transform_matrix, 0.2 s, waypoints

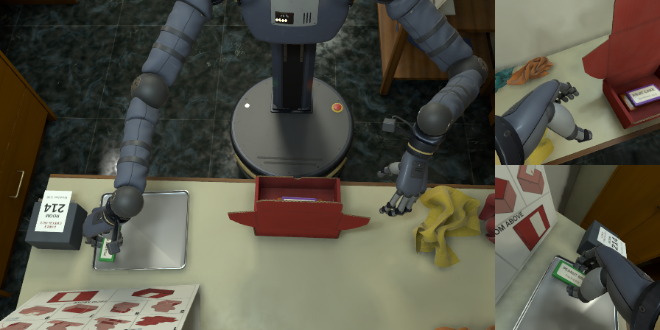R 711 -460 48, 14 1 -99, 3 -100 -1, 36, tips 15 20 124, 21 71 126, 4 71 125, -13 70 122, -27 67 109. L 567 235 119, -1 -38 -93, -100 -6 3, 80, tips 15 1 124, 21 -94 125, 4 -94 126, -13 -94 122, -27 -92 108. Base. Camera 1015 6 1218, -42 -9 -90, -7 100 -7
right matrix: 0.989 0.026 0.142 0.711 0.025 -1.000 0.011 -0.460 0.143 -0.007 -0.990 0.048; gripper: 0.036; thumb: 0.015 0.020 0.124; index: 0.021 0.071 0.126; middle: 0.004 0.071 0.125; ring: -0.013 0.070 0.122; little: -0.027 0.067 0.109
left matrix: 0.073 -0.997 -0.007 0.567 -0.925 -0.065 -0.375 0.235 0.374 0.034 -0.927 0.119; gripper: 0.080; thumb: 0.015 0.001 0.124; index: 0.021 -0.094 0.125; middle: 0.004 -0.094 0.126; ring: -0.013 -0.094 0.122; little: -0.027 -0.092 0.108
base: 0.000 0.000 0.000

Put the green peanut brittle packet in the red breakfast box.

right matrix: 0.981 0.138 0.139 0.697 0.136 -0.990 0.026 -0.429 0.141 -0.007 -0.990 0.071; gripper: 0.021; thumb: 0.015 0.029 0.123; index: 0.021 0.066 0.125; middle: 0.004 0.069 0.124; ring: -0.012 0.068 0.122
left matrix: 0.073 -0.997 -0.006 0.566 -0.925 -0.065 -0.375 0.235 0.374 0.033 -0.927 0.120; gripper: 0.079; thumb: 0.015 0.001 0.125; ring: -0.013 -0.095 0.122; little: -0.028 -0.095 0.107
